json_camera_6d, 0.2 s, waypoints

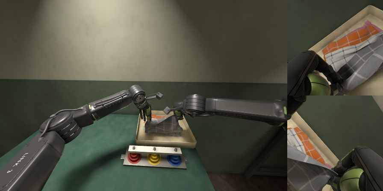R 196 127 560, 15 78 61, -10 -60 80, 0, tips 16 46 123, 23 53 126, 8 51 126, -12 47 122, -27 49 109. L 33 148 582, 15 96 25, -20 28 -94, 0, tips 15 -41 125, 22 -51 126, 8 -51 125, -12 -47 122, -27 -49 110. Base. Camera 1309, 0 -90 -44
{"right": {"position": [0.196, 0.127, 0.560], "rotation": [-0.983, 0.181, 0.008, -0.104, -0.598, 0.795], "gripper": 0.000, "thumb": [0.016, 0.046, 0.123], "index": [0.023, 0.053, 0.126], "middle": [0.008, 0.051, 0.126], "ring": [-0.012, 0.047, 0.122], "little": [-0.027, 0.049, 0.109]}, "left": {"position": [0.033, 0.148, 0.582], "rotation": [0.968, -0.090, -0.236, -0.203, 0.279, -0.939], "gripper": 0.000, "thumb": [0.015, -0.041, 0.125], "index": [0.022, -0.051, 0.126], "middle": [0.008, -0.051, 0.125], "ring": [-0.012, -0.047, 0.122], "little": [-0.027, -0.049, 0.110]}, "base": [0.000, 0.000, 0.000]}

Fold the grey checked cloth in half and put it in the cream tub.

{"right": {"position": [0.195, 0.172, 0.543], "rotation": [-0.989, 0.144, -0.031, -0.102, -0.524, 0.845], "gripper": 0.000, "thumb": [0.020, 0.082, 0.101], "index": [0.019, 0.026, 0.113], "middle": [0.005, 0.039, 0.119], "ring": [-0.013, 0.047, 0.122], "little": [-0.027, 0.049, 0.109]}, "left": {"position": [0.031, 0.195, 0.566], "rotation": [0.966, -0.093, -0.240, -0.211, 0.249, -0.945], "gripper": 0.000, "thumb": [0.020, -0.081, 0.100], "index": [0.018, -0.025, 0.113], "middle": [0.005, -0.038, 0.119], "ring": [-0.012, -0.048, 0.122], "little": [-0.027, -0.050, 0.110]}, "base": [0.000, -0.001, 0.000]}
